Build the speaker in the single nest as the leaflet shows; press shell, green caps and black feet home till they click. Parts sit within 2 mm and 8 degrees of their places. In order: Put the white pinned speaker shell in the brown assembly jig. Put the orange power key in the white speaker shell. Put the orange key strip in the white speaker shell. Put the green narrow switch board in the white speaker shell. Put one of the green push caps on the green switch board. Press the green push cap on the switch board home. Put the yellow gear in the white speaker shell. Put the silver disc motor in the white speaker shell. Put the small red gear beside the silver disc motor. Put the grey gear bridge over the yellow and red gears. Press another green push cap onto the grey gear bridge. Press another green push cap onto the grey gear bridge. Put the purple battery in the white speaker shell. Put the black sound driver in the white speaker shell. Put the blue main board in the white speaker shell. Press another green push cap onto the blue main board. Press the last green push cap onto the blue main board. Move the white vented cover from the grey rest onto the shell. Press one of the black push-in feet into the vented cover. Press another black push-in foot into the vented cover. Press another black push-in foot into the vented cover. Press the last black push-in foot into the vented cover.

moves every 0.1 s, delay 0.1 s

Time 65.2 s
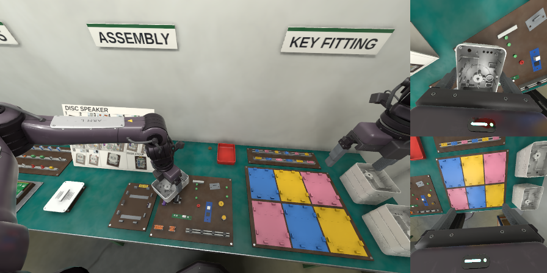C546 R598588310500600500599500489110e612504236 L463646326500600501580500440094e401549302

L449500476499475500500
L448501480499476500500
L453503484500479500500
L460506486500482500500
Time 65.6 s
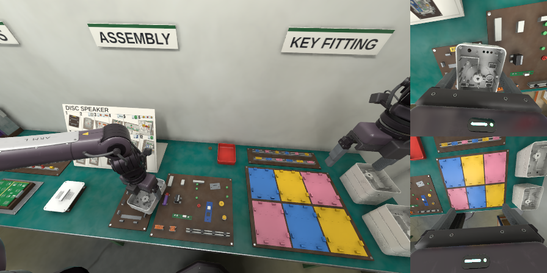C546 R598588310500600500599500489110e612504236 L441647317501600501596499473094e383551284

L471507489500487501500
L481507493500492501500
L491504497500496500500
hold
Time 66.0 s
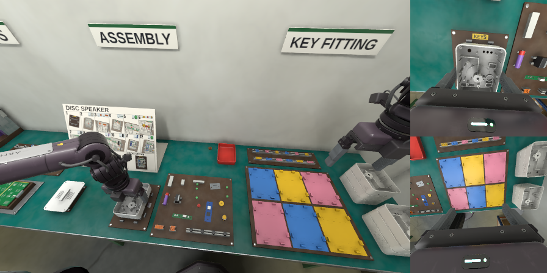C546 R598588310500600500599500489110e612504237 L430650313500600501600500490094e376553271

hold
hold
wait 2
L501499499
hold
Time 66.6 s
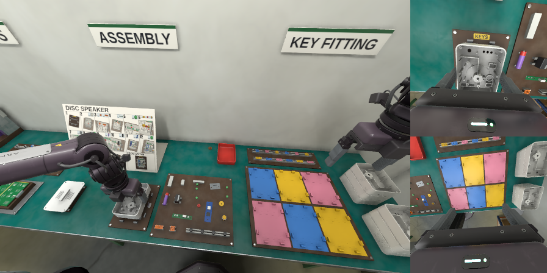C546 R598588310500600500599500489110e612504237 L430650313501600501600500490094e375553270

L501499499
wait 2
L500502499
L500505498
L500506498
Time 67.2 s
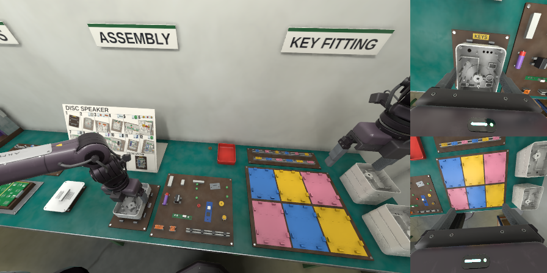C546 R598588310500600500599500489110e612504237 L430651313501600501600500490094e376554271

L500506499500499500500
hold
hold
hold
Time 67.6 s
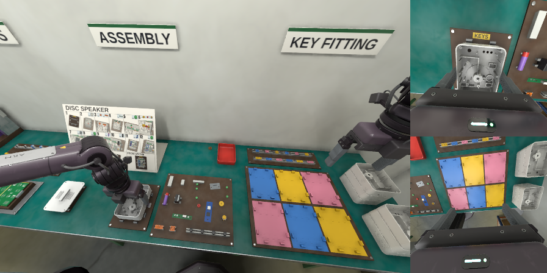C546 R598588310500600500599500489110e612504237 L430653313500600501600500491094e376554272

L500502499
L500506499
L500507499
L500506499
